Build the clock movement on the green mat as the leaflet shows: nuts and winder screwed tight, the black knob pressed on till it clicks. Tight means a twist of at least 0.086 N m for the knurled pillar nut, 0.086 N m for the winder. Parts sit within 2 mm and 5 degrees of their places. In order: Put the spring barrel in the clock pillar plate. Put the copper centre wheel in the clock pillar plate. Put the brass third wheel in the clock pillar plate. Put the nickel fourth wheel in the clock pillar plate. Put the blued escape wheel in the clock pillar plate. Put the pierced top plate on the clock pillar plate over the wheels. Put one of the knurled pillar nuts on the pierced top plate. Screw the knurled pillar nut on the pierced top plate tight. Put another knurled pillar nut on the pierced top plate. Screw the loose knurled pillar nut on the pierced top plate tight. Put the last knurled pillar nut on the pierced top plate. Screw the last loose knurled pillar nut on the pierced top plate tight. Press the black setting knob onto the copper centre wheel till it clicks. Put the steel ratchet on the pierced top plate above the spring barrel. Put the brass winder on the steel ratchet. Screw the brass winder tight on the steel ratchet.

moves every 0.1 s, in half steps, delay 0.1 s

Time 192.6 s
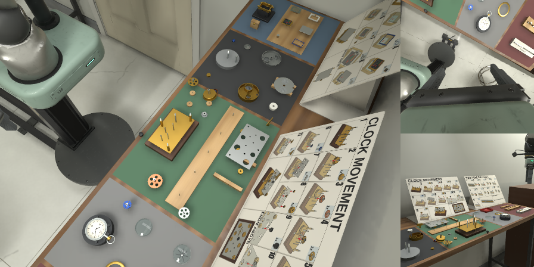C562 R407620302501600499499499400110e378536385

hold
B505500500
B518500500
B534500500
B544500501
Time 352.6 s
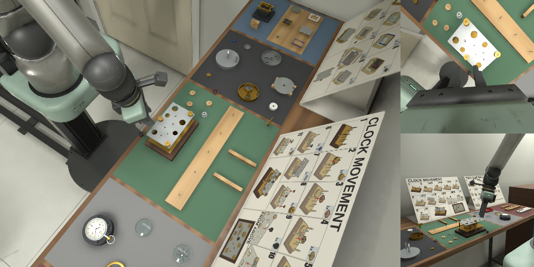C562 R463661347525595517536507407028e403536375

R470508490513454468500
R472510490513454466500
R475514491513454466500e497518427
R479530492509466475500e501524419
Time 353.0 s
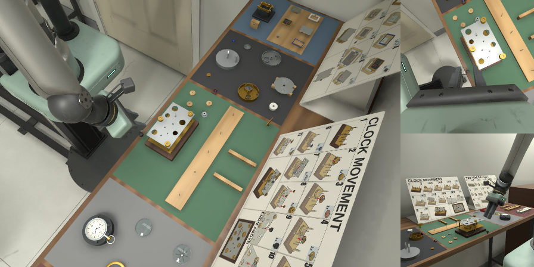C562 R458663345538586535563504422028e403538367

R483550493506482487500
R490552497
R496542499500498500500
R498524501
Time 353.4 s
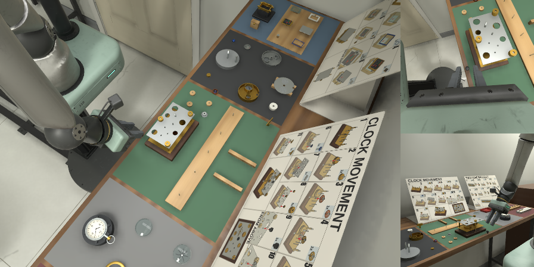C562 R455673344540581543572500431028e405545349

R500512500
hold
R500500500
hold
hold
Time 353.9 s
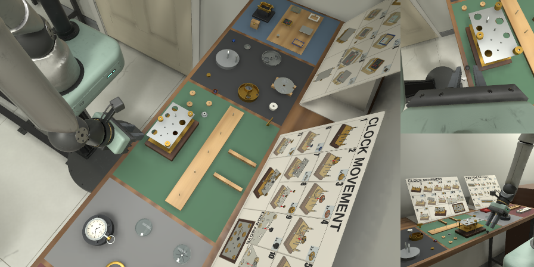C562 R455675344540581543572500431028e405545348

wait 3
R503510503501500498494
R508520508
R509522511
R509518511
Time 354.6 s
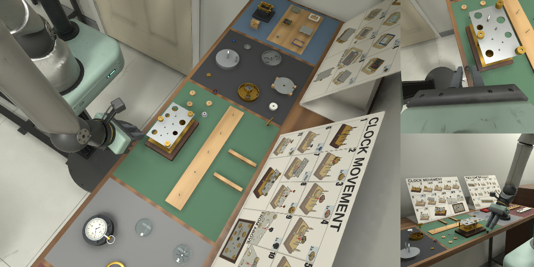C562 R456678345541581543572500431022e407547344

R509514507
R507512506
hold
hold
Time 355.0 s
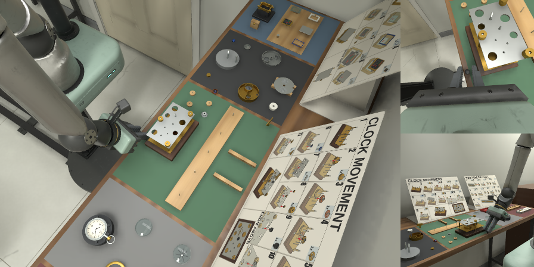C562 R457681347541581543572500431022e408549342

R500500500
R500500500500500500478
hold
hold
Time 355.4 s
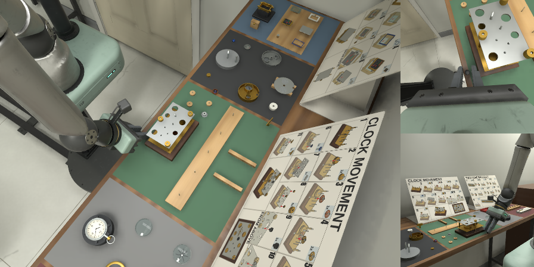C562 R457681347541581543572500431012e408549342

hold
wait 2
R500486500
R500468500
R499448502
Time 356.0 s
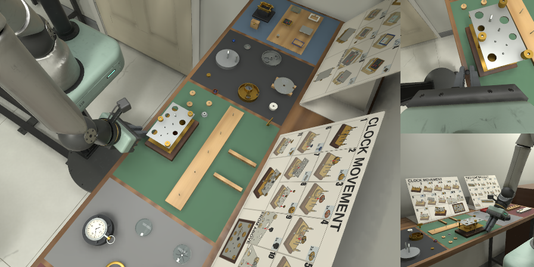C562 R457678347541581543572500431011e408548343

R504430501
R527422501500506500500
R554424500500514500500
R581446501500520500500
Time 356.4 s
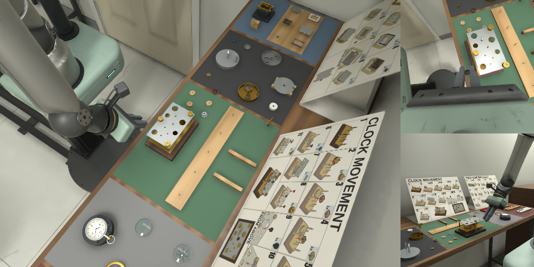C562 R463661347543581540569500427011e404539362

R593470503501522498500
R582494502501520498500
R560512502501516498500
R531522500
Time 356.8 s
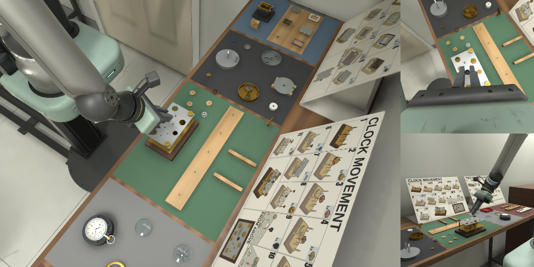C562 R479658348548581534558500419011e407539363

R509524498
R500518500
R500510500
hold
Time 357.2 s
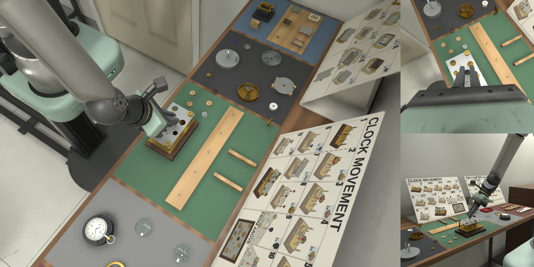C562 R482662347549581533557500418011e410542359

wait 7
R500502500
R500504500
R500506500499500502500
R500508500
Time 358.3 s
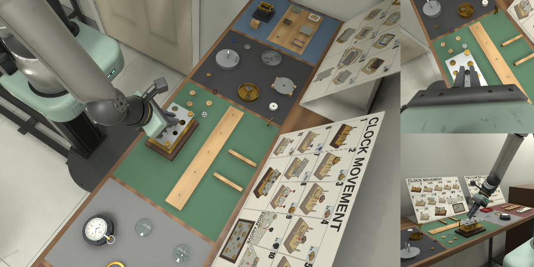C562 R482663347549581533557500418011e410542358

R500508500
R500508500
R500508500
R500508500
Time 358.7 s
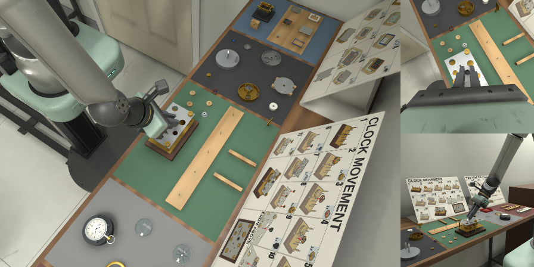C562 R482665347548581533557500418011e411543357

hold
R500504500
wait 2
R500500500
R500498500
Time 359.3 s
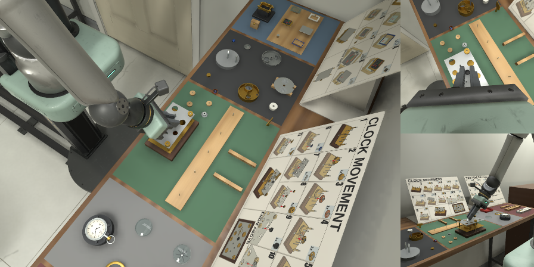C562 R482665347549581533557500418011e411543357

hold
hold
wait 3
R500498500500500500514
R500498500500500500506
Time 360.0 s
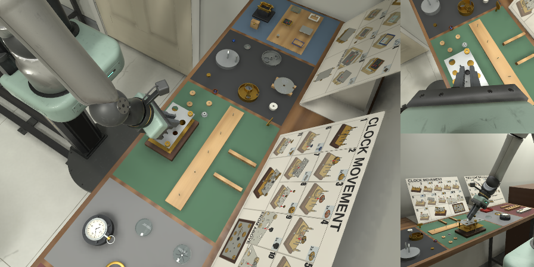C562 R482665347548581533557500418017e411543357

hold
hold
hold
hold
R500484500
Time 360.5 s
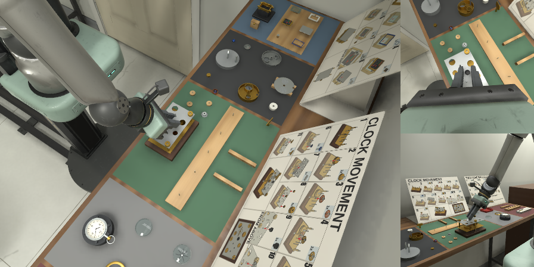C562 R482665347548581533557500418017e411542357

R500468500498500499510
R503456505496496499500
R506454508490486497500
R509470507477468494500
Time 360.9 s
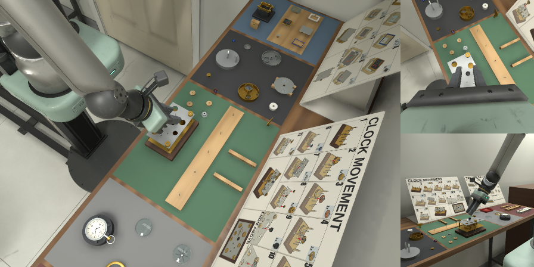C562 R483656348548582532561496420027e408539365

R509490507463448492500
R511500507451434489500
R509502511445426487500
R511504513442422486500
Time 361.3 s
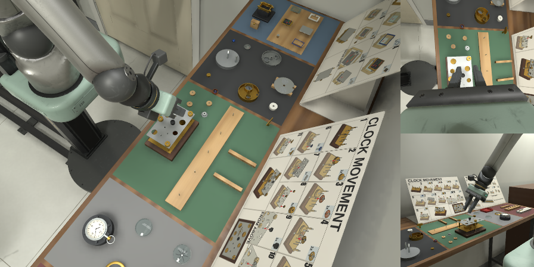C562 R484655350542587525585472455027e407538368

R515506512442422486500
R515508512442422486500
R513508514441420488500
R513508514443418495500
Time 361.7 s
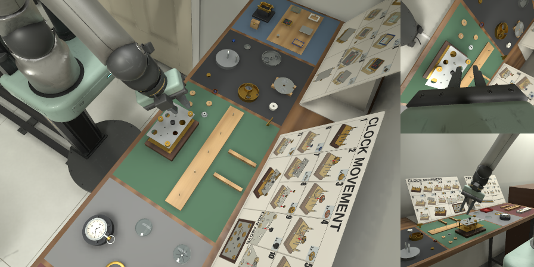C562 R487656353541591509587458527027e407537373

R513506512448418502500
R515508512448418509500
R513508514446418514500
R515506514446418514500
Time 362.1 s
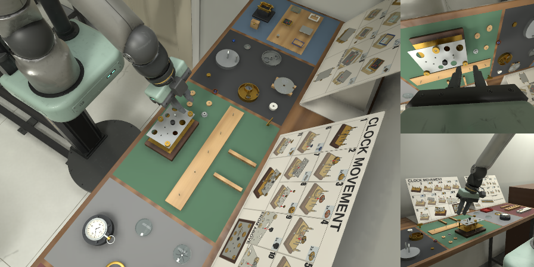C562 R490658356537593496549484586027e409537375

R513506512448416515500
R513508512448416517500
R513508512446418516500
R513506512449418519500
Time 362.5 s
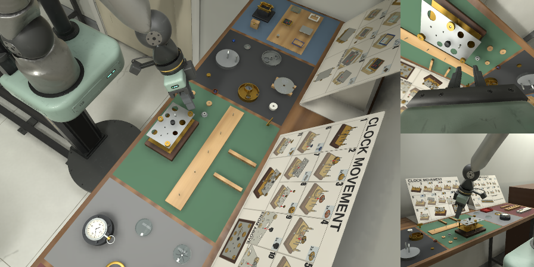C562 R494660359533592478479530593027e416538381

R513506512451418526500
R515506512454420533500e528510497
R515506514454420539500
R514506510455422542500
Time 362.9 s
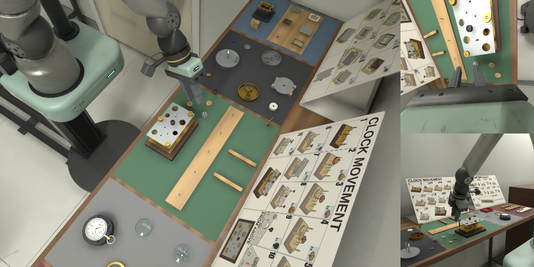C562 R497661362530590467428544554027e420539382

R515508512455422542500
R513510512455424542500
R509510511456428540500
R508508508461436535500
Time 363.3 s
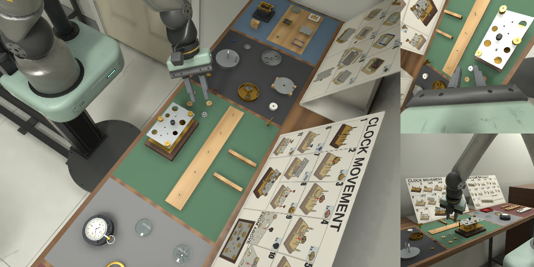C562 R500663364525583451403519482027e430543383

R507512506469446529500
R507534506481468518500
R506556508492488506500
R505552505
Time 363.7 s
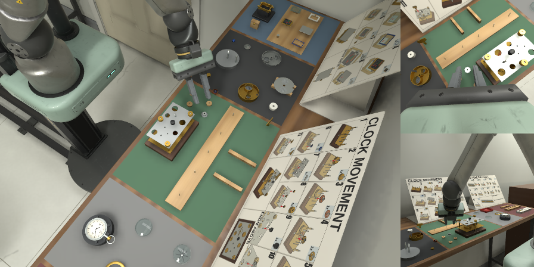C562 R501669366528579445411500455027e436546384

R502534501
R500518500
R500508500
hold
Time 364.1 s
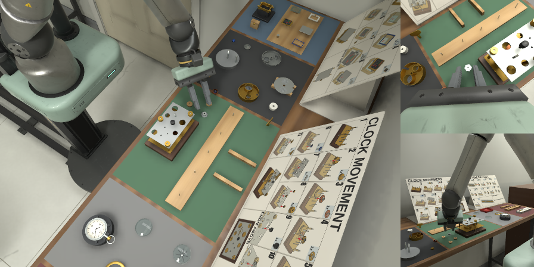C562 R502675366528579445411500455027e443551384

hold
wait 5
R502510494500500500494
R503520488500498500500
R506522487
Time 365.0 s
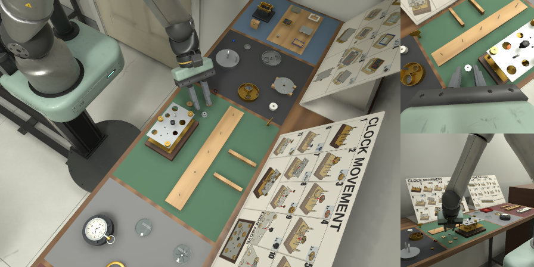C562 R502676366528579445411500455027e444551384

R504518486
R505514489
R505512491
hold
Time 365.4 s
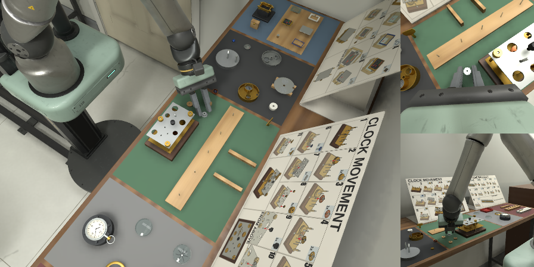C562 R503680363528579445411500454021e447554382

R501502498
hold
R500500500500500500479
hold
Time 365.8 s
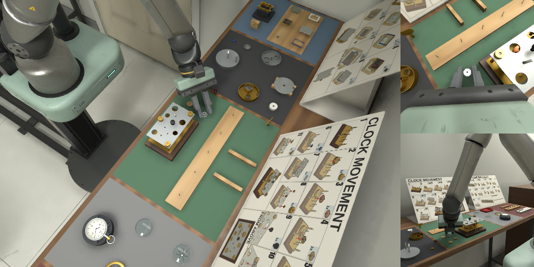C562 R503681362528579445411500454021e448554382

hold
hold
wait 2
R500484500
R500468500
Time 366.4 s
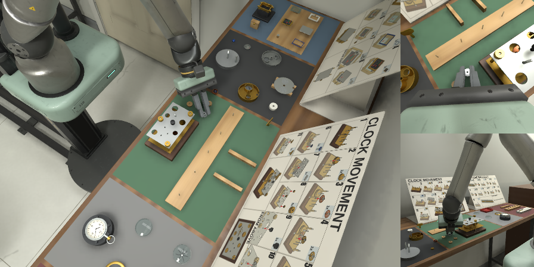C562 R503681362528579445411500454011e448554382

R500448500
R496430499
R478420490500508500500
R455422475499516502500
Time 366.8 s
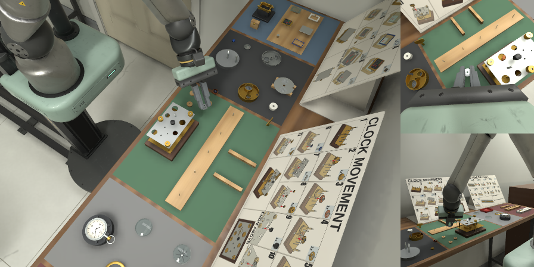C562 R501666361527579445410500456011e434545383

R433440465499522502500
R418464459500528500500
R428490461500526500500
R448508471499518502500
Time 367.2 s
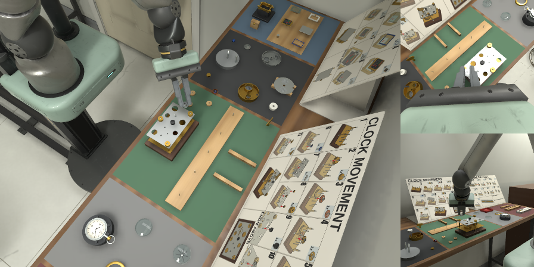C562 R486657353517579441404501473011e420539384

R473520486499510502500
R491524495
R500518500
R500508500
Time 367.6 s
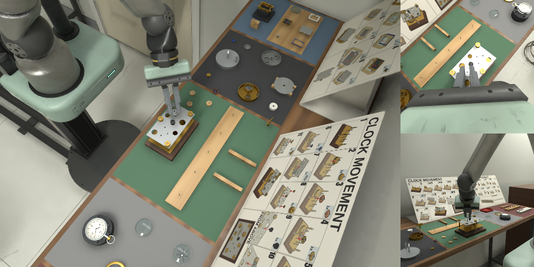C562 R482661351513579440403500478011e422540383

hold
hold
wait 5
R502502501501500498500
R501502502499500496500
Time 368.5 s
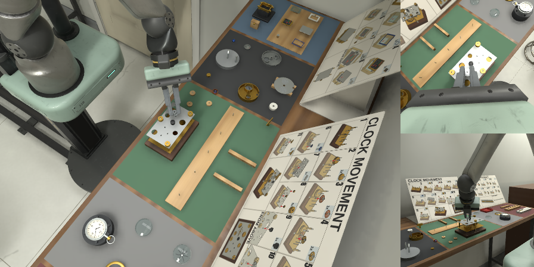C562 R482661351514579440403500477011e423540383

R501504502499500496500
R500506500
R501510498
R500510500
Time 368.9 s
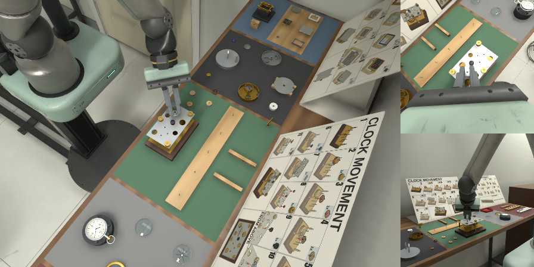C562 R482662351516578440403502477011e424541383

R500510500
R500508500
R500510500
R500510500
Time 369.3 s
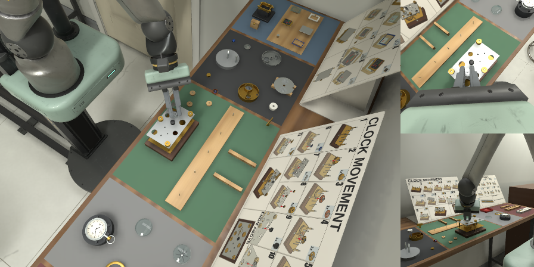C562 R482665351516578440403502477011e426541383

R500508500
hold
hold
R500500500
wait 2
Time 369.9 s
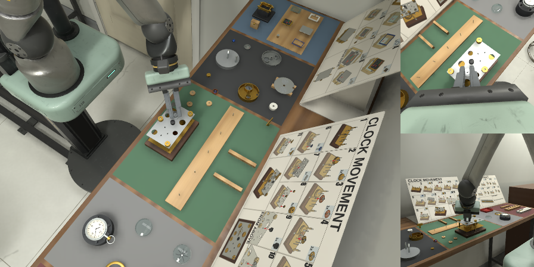C562 R482666351516578440403502477011e427542382

hold
R500500500500500500515
R500500500500500500505
hold
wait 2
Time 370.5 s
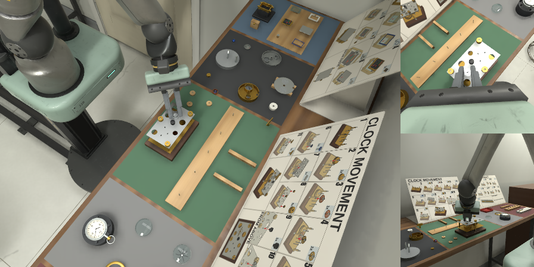C562 R482666351516578440403502477016e427542382

hold
R500486500
R502470501501500498505
R510456501502504499500
R525452501506510500500
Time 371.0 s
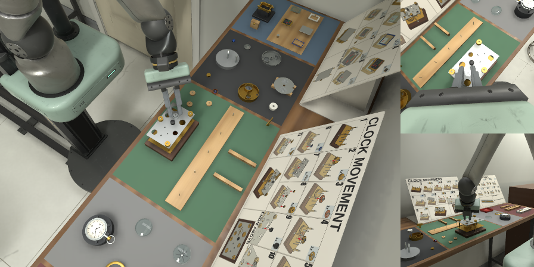C562 R482662352516578440403503477018e424541383

R557476503518522497500
R588506505526532495500
R603524503528538495500
R605526504529540493500
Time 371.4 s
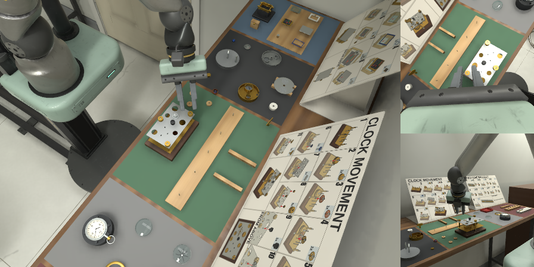C562 R494657352509585448400507494021e427542381

R605524504529540491500
R606524506529540491500
R604524506531540492500
R605524504531540492500
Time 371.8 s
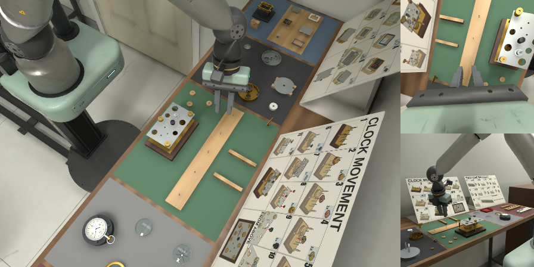C562 R521663354499595470405509531021e449558369

R605524504529540493500
R600524505527538493500
R586522503525532492500
R568518502521526493500
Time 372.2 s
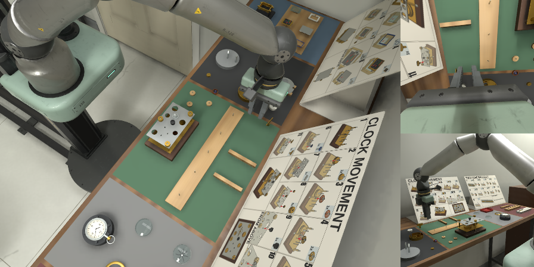C562 R541668355498599490417504556021e460571363

R543520501512516495500
R518522501
R504514501501502498500
R502506501
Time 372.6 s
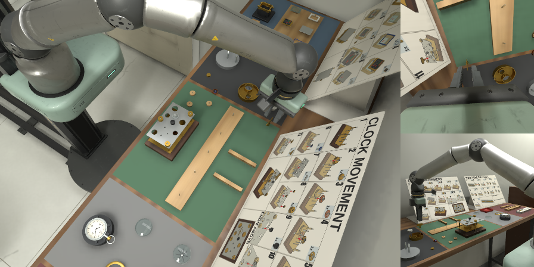C562 R551673355500600500425500566021e467581360

hold
hold
hold
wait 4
R498510499499500502493
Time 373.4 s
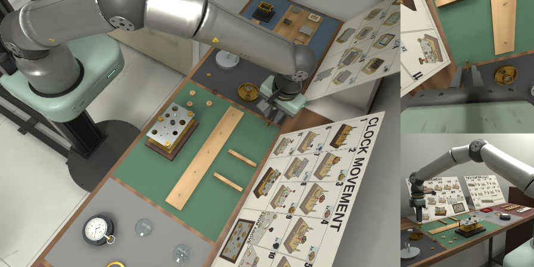C562 R551673355500600500426500567021e467581360

R496520499
R498522499
R499518498
R498518499
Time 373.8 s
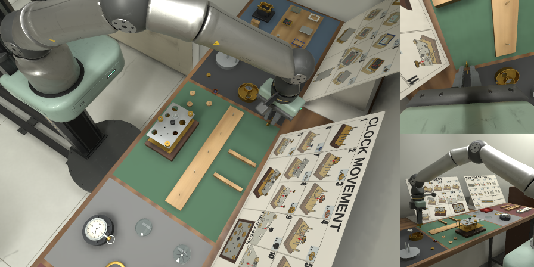C562 R551677355500600500426500567014e468583360

R500516500
hold
hold
R500500500500500500487
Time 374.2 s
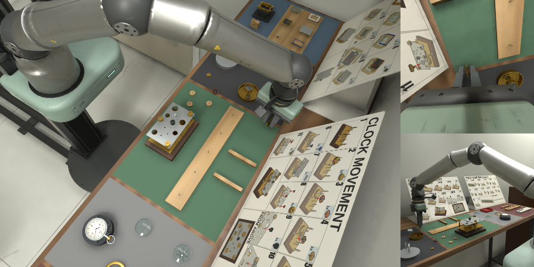C562 R551680355500600500426500567014e468584360

hold
hold
hold
hold
hold
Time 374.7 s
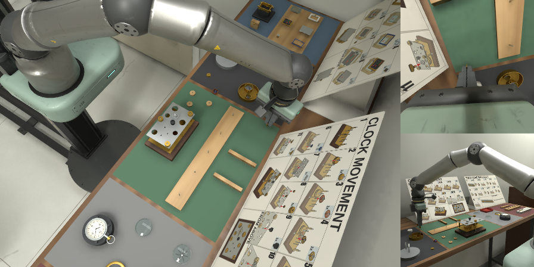C562 R551680355500600500426500567001e468584360

R500486500
R494470500500498500500
R471464500500486500500
R444466499500470500500
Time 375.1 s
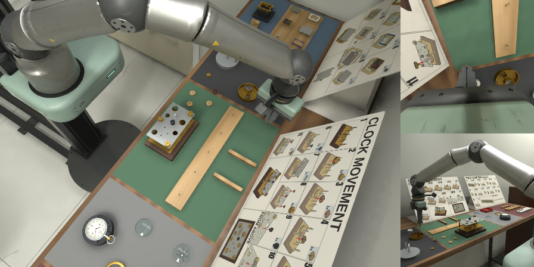C562 R548675355500600500423500563001e465580360

R422466497500458500500
R407466497500450500500
R399468497500448500500
R399468497500448500500
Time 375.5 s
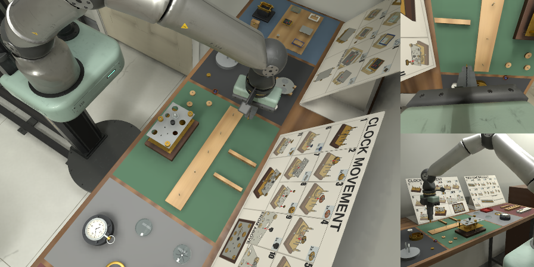C562 R531668354500600499407501537001e454567357

R399468497499446502500
R399468497501446502500
R399468497501448502500
R399468497499448502500
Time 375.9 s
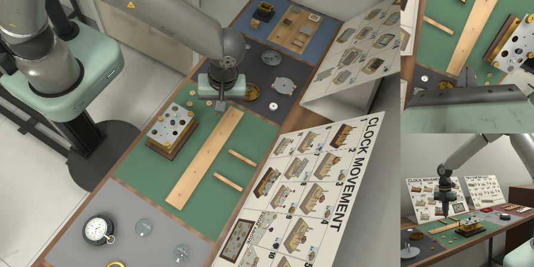C562 R509661354500600499400500497001e436553356

R401468498499446502500
R405472497502448501500
R422488497502460501500
R444504499499472502500
